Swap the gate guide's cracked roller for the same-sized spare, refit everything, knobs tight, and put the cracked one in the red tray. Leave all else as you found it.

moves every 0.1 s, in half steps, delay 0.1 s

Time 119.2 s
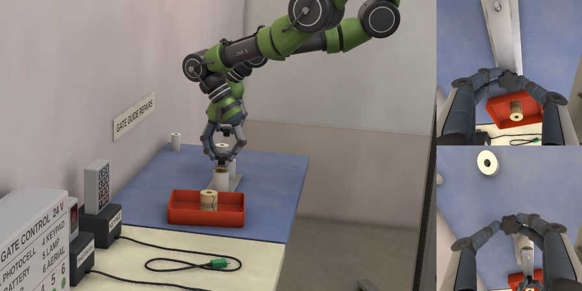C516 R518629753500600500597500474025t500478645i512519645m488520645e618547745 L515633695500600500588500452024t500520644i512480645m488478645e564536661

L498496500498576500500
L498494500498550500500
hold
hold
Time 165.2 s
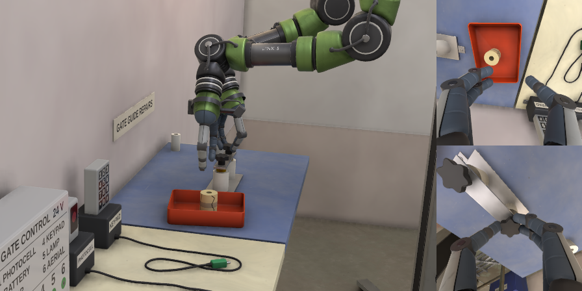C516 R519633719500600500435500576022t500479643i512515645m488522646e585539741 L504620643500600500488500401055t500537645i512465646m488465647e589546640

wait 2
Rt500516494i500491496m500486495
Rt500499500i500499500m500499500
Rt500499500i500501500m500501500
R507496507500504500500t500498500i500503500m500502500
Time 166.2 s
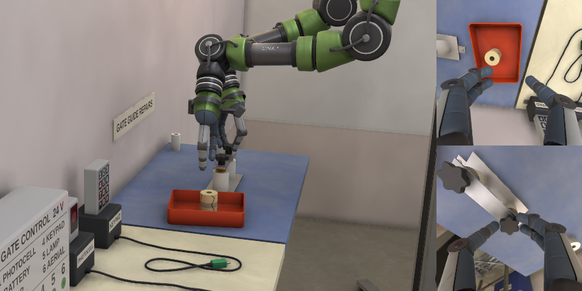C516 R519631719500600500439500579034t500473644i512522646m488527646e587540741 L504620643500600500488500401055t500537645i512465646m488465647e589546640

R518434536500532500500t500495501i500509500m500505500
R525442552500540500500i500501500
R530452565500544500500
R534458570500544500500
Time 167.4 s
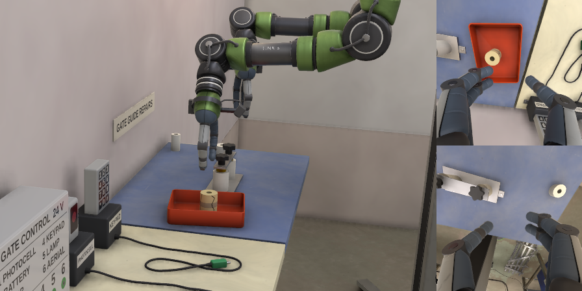C516 R529612740500600500485500599055t500463645i512536646m488535646e612546746 L504620643500600500488500401055t500537645i512465646m488465647e589546640

R502498498500500500500
hold
hold
hold
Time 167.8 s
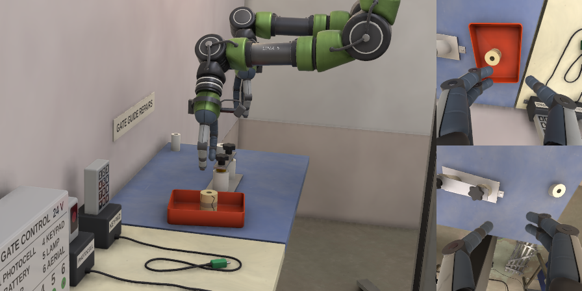C516 R529612740500600500485500599055t500463645i512536646m488535646e612546746 L504620643500600500488500401055t500537645i512465646m488465647e589546640

hold
hold
hold
hold
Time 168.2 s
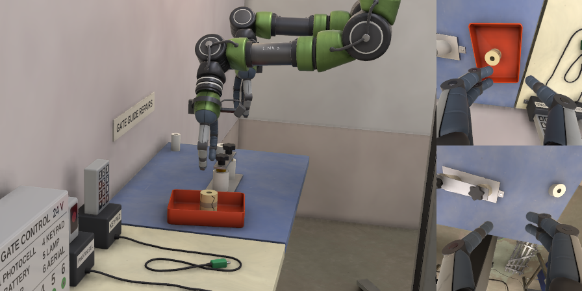C516 R529612740500600500485500599055t500463645i512536646m488535646e612546746 L504620643500600500488500401055t500537645i512465646m488465647e589546640

done
